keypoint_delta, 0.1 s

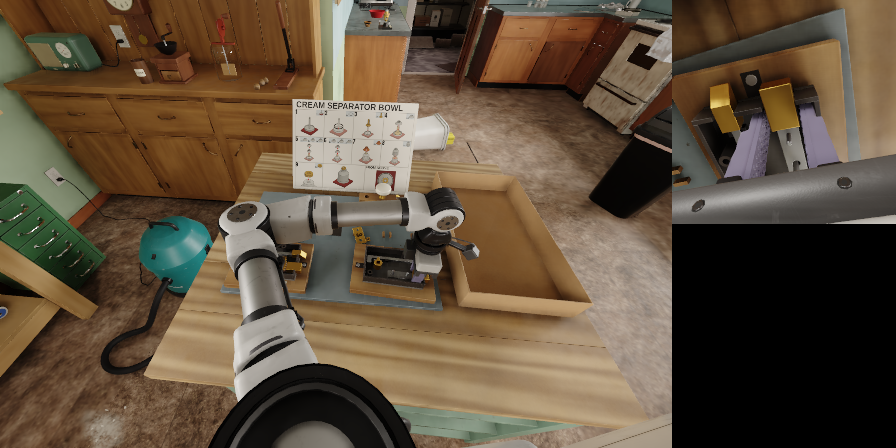R 201 556 351, 0 100 1, -14 1 -99, 28. Base. Camera 608, 0 73 69, 100 0 0

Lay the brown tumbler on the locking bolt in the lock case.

R500481500 B500500500
